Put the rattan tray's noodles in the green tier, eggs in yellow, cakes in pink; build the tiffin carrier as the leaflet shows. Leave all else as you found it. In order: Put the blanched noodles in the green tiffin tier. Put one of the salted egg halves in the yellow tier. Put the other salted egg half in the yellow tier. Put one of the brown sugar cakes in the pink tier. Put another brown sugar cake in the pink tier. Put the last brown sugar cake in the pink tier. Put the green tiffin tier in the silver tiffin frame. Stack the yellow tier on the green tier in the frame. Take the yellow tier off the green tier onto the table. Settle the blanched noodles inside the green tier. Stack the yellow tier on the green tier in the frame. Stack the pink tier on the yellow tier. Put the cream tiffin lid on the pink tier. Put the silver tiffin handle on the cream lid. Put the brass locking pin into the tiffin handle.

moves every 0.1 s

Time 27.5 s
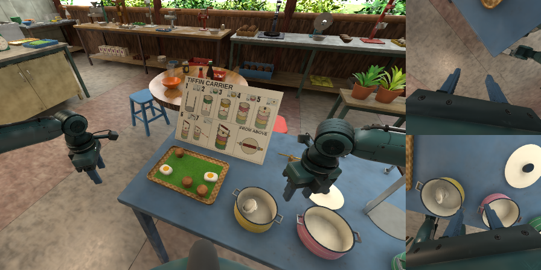C541 R560613320498600500599502517048e618545276 L409623348498600500526500403058e374548284 E500540

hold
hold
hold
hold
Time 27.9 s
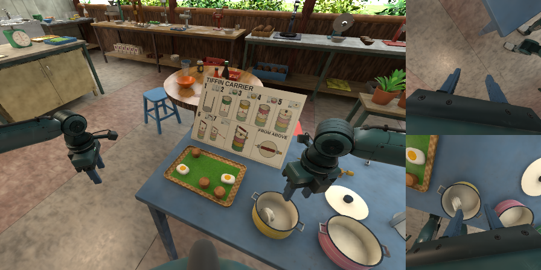C541 R561612320500600500599500517048e622545276 L410625348500600500526500403058e377548284 E500540

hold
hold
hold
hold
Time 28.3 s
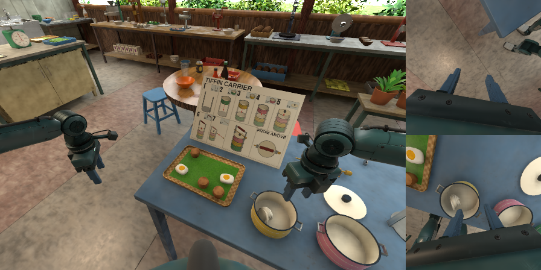C541 R561612320500600500599500517048e622545277 L410624348500600500526500403058e377548284 E500540

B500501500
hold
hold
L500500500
